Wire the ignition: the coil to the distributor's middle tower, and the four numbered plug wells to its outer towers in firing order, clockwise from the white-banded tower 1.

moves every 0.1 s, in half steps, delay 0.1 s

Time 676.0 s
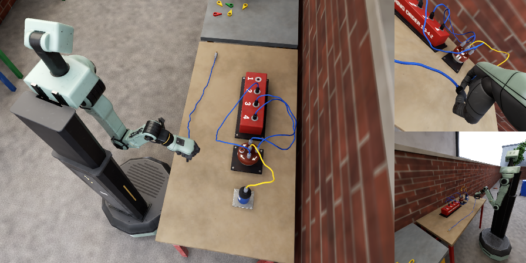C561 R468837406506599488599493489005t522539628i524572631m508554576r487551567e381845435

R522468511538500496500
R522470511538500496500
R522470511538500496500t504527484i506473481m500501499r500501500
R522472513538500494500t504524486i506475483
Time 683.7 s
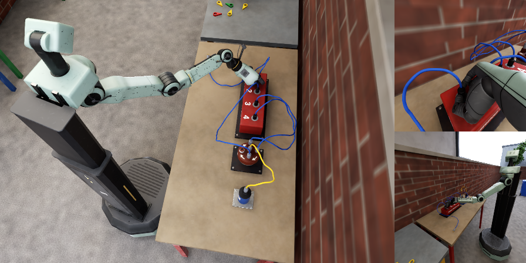C561 R567843523553578531551500414005t523538629i524572630m508554576r487552567e445798485

Rt500499500i499500500
R500498500502500498500i500501500
R500494498506500489500t500499500
R500488498511498480500t500499499i500501499
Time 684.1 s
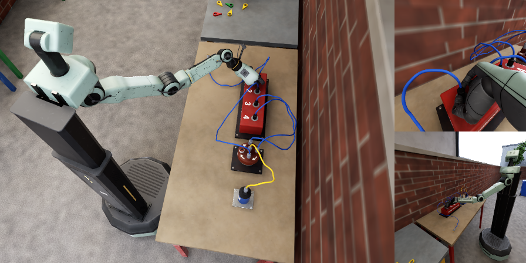C561 R567842523554578532551500414008t523537629i524573631m508554576r487552567e445798485

R500484498512498474500t500497499i499503499
R500482498512498472500t500495499i499504499
R500484498512496472500
R500486498511496476500t500498500i500502500m500500501r500500501
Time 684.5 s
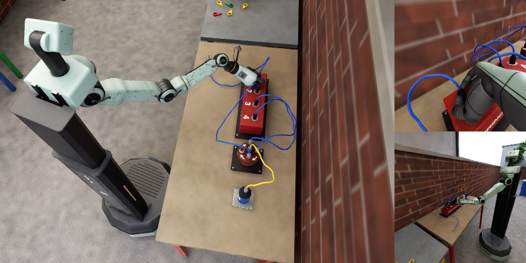C561 R568839523566565538552498414012t523533628i524576630m508554576r487552567e439808481

R500492498508498485500t500502500m500499506r500498505
Rm500498509r500496508
Rm500498509r500497508
Rm500500507r500498507
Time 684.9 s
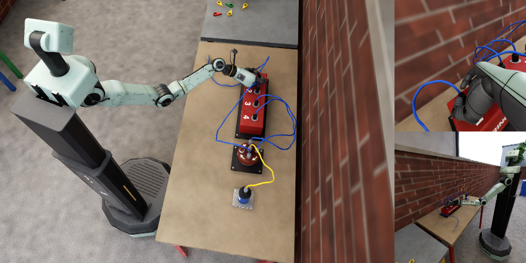C561 R568836523572554543553497415014t523532628i524578630m508553579r487551570e435813478

Rt499501500i500499500m500501505r500500506
Rt499505501i500496501
Rr500500502
Rt500504500i500495500m500500501
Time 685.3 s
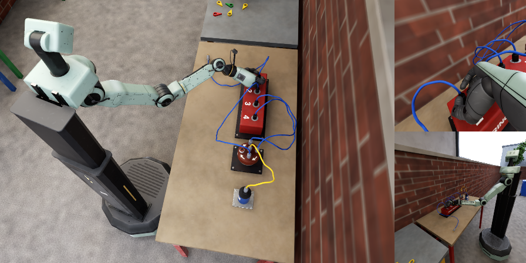C561 R568836523572554543553497415011t522535629i524577630m508552589r487549580e435813478

R500500500t500498500i501495500
Rt500497499i501495500
Ri501495500
Ri500495500
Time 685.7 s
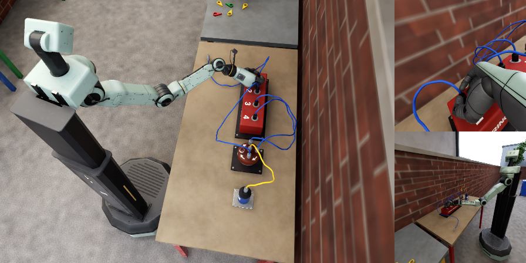C561 R568836523572554543553497415007t522536629i524571631m508552589r487548580e435813478

Ri500495500
Ri500495500
Rt501508498i502493496m500500499r500500498
Rt502520492i504484489m500500496r500500496
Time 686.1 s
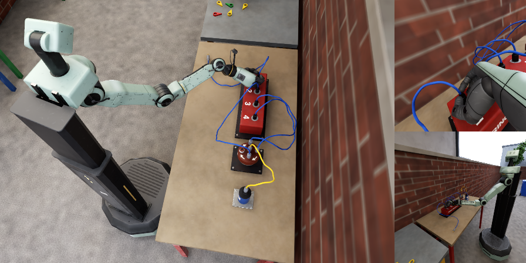C561 R568836523572554543553497415006t522534628i525565631m508552590r487548580e435813478

Rt502523490i504482487
Rt501516493i503486492m500500496r500500496
Rt502519491i504483489m500500496r500500497
Rt502522489i504480487m500500496r500500497
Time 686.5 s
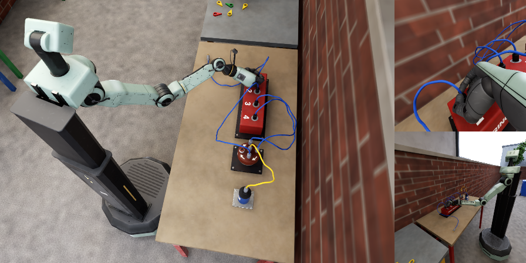C561 R568836523572554543553497415000t523540627i525562629m508553586r487548576e435813478

Rt502523488i505479486m500500496r500500497
R500502500t502525487i505478484m500500496r500501497
R500512500t503528484i506475481m500500496r500501497
R500520500t504531481i507473478m500500497r500501497
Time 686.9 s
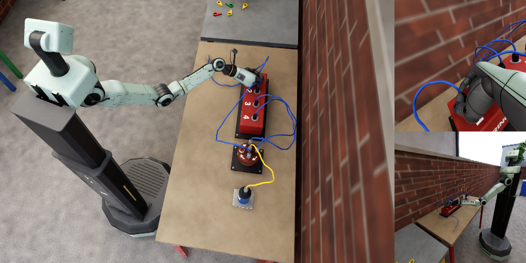C561 R568836523572554543553497415000t523541628i525561630m508553581r487549572e435813478

R498528500t504532480i507471476m500501497r500501497
R498536500
R498540498m500501498r500501498
R500542498
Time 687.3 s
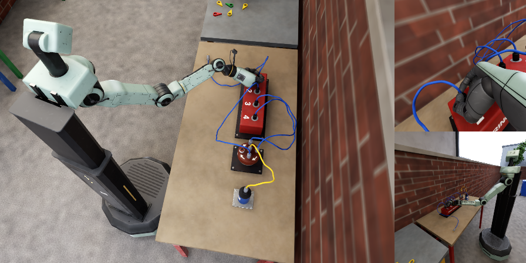C561 R568837523573553544553497415000t524542627i526562629m508554577r487550568e436812479

R500542498
hold
hold
hold
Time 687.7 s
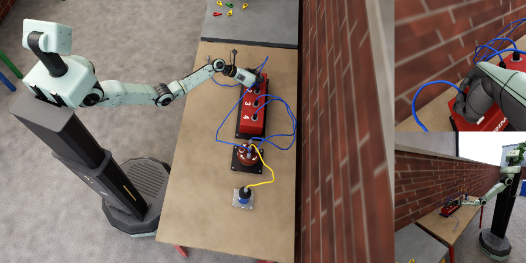C561 R569837523573553544553497415000t524542627i526562629m508554576r487551567e436812479

R498516500
R498498500
R500494500
hold
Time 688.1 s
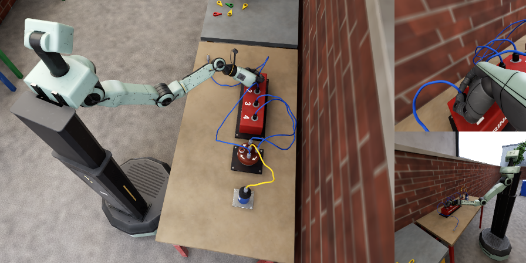C561 R569837523572555543553498415000t523542628i526562630m508554576r487551567e436813479

hold
hold
Rt504532479i507470475r500501500
Rt503529482i506474478m500500501r500501501
Rt501515493i502490490m500499506r500499505
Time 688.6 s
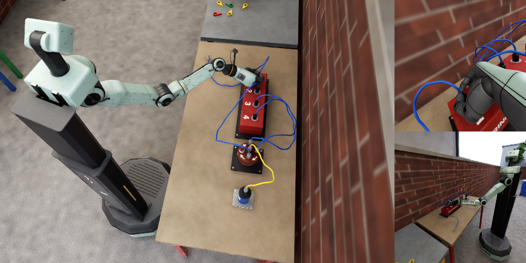C561 R568836523572554543553497415000t523542628i525562630m508554576r487551567e436813479

Rt500498500i499510499m500498509r500499506
Rt499490502i498518500m500500507r500497509
Rt499488503i495519501m500500508r500498508
R500500498t499490501i497512501m499500506r500499506
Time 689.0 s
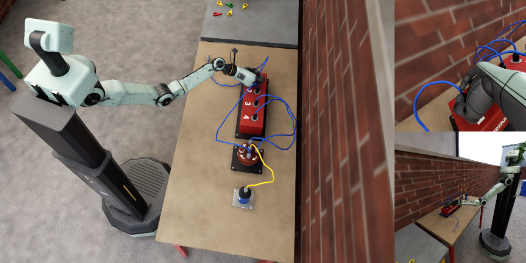C561 R569836523572554543553497415007t523537629i525574630m508553584r487549575e436813479

Rt500497499i499503500r500500503
Rt500501499i500499500m500500502
R493498497
R482494490
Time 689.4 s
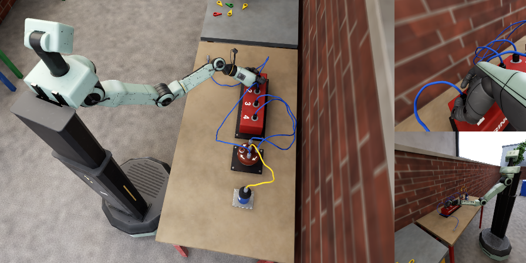C561 R568836523572554543553497415016t522532629i523581630m508552589r487548580e436813479

R469494494
R455494513
R445496536496496501500
R435498554492490503500
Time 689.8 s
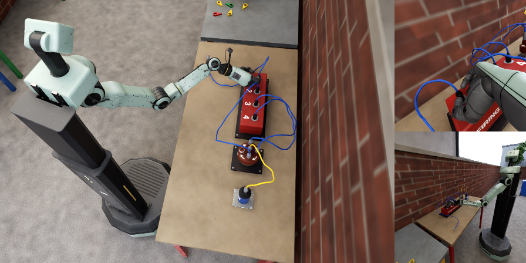C561 R561834524572555543553497415015t522532629i523581630m508552590r487548580e431818477

R431500565489484506500
R436500570485478508500
R442502571483474511500
R445504569481472511500
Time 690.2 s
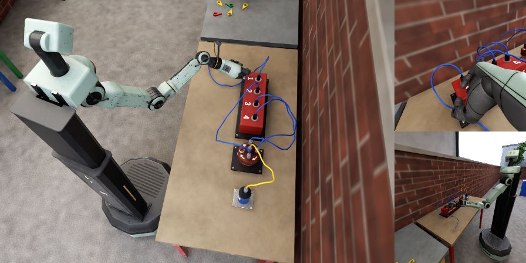C561 R546835539563562547564492424015t522532629i523581630m508552590r487548580e423822480

R447506564481472511500
R447508562481472511500
R448508558481472511500
R450510556481472511500
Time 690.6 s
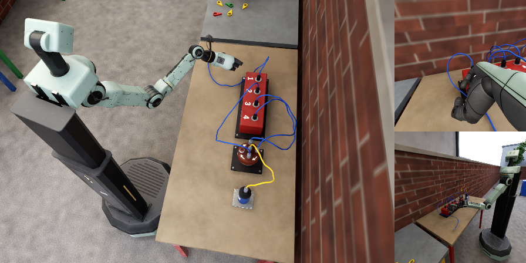C561 R533837553547574548580488441015t522532629i523581630m508552590r487548580e419822483

R451510554481472511500
R449512552481472511500
R448514548481472511500
R448516544481472511500
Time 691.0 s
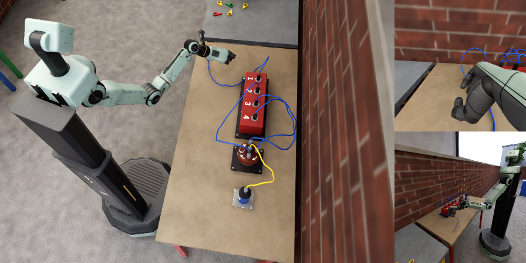C561 R521840564531584545591487461015t522532629i523581630m508552590r487548580e417822487

R447518540481474511500
R447522536482474513500
R446526534482472513500
R448532530481472511500
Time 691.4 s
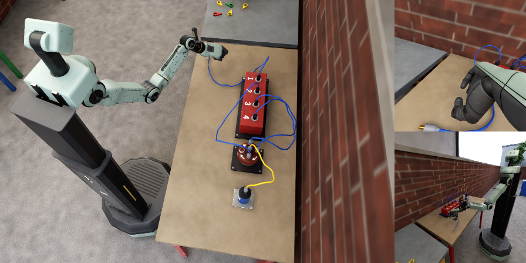C561 R509845573515592537598491482015t522532629i523581630m508552590r487548580e415820490

R451538525483474511500
R459544520485478508500
R470542515491486505500
R485536506496494503500
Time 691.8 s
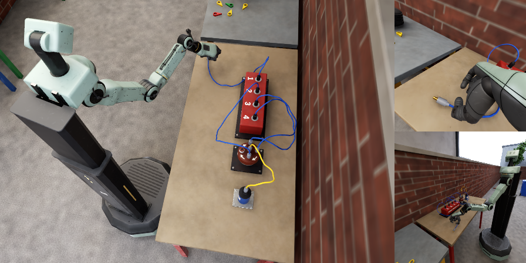C561 R498854578503596526600496500015t522532629i523581630m508552590r487548580e414820492

R494524501
R498512498
R500504500
hold
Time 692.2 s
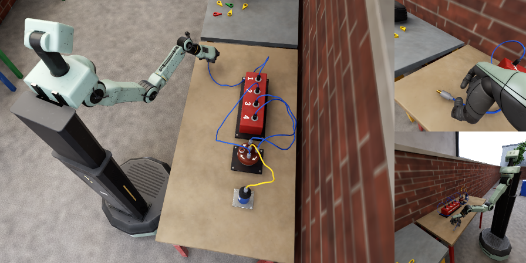C561 R496858578502597526600497502015t522532629i523581630m508552590r487548580e412821492

hold
hold
R500506512
R500514524500502502500
R498526529
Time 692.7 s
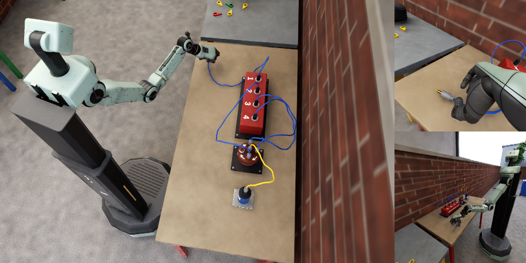C561 R497859579502596526600497502015t522532629i523581630m508552590r487548580e413821493

R498532529500502500500
R497534523500502500500
R498534516500502500500
R499526508
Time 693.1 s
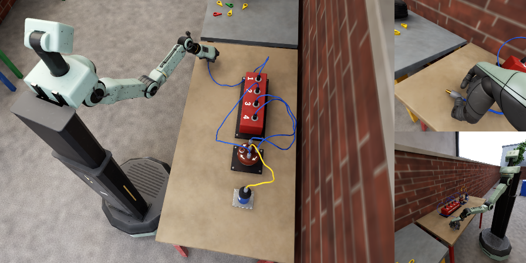C561 R496865585502597526600498500015t522532629i523581630m508552590r487548580e414817497

R500514502
R500508500
hold
hold
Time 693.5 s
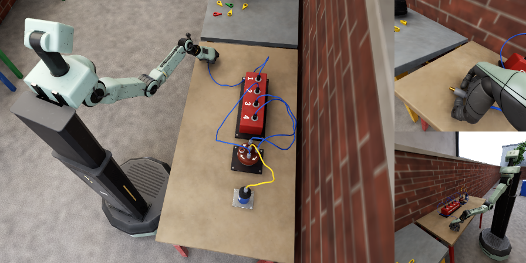C561 R496869586502597526600498500015t522532629i523581630m508552590r487548580e414816498

Rt500502500i500497500
Rt500504500i500495500
hold
Rt500503500i500495500
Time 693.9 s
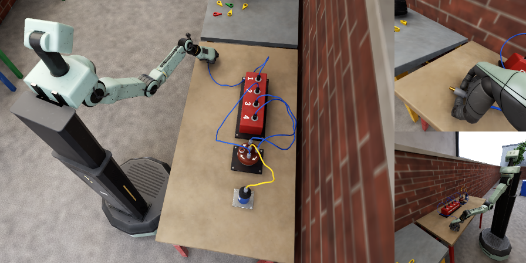C561 R496869586502597526600498500011t522535629i523577630m508552590r487548580e414816498

Rt500502500i501495500
Rt500502500i501495500
Rt500502500i501495500
Rt501503498i501495498m500500499
